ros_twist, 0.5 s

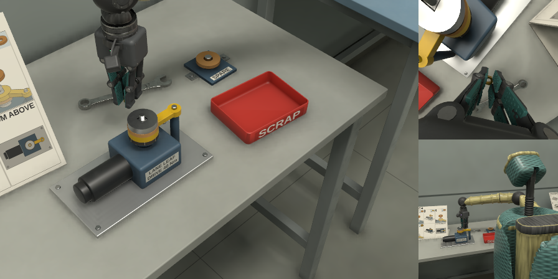R 755 275 91, -1 -1 -100, 91 43 -1, 13. Camera 38 731 818, 51 -48 -71, -67 -74 2

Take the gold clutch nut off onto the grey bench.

twist: {linear: {x: 0.015, y: -0.008, z: -0.129}, angular: {x: 0.01, y: 0.00, z: -0.74}}
gripper: {position: 0.000}
